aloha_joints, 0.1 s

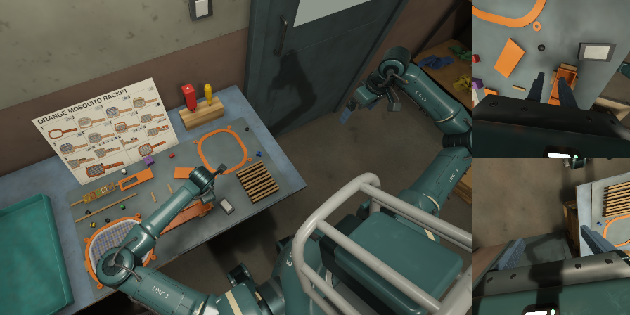R joints 126 74 -99 103 -75 113 -149, 382 -398 325, 0 0 -100, 0 100 0, 110. L joints 82 41 -91 109 -107 82 -20, 458 145 87, 17 0 -99, -99 0 -17, 28. Torso joints 381. Base. Camera 137 214 989, 38 -25 -89, -48 -87 3
[1.423, 0.707, -1.595, 1.899, -1.876, 1.438, -0.357, 0.25, 2.191, 1.297, -1.723, 1.792, -1.301, 1.965, -2.606, 1.00, 0.381, 0.000, 0.000, 0.000]

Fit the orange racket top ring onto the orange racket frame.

[1.440, 0.532, -1.606, 1.730, -1.808, 1.444, -0.354, 0.25, 2.192, 1.297, -1.723, 1.792, -1.299, 1.967, -2.605, 1.00, 0.380, 0.000, 0.000, 0.000]
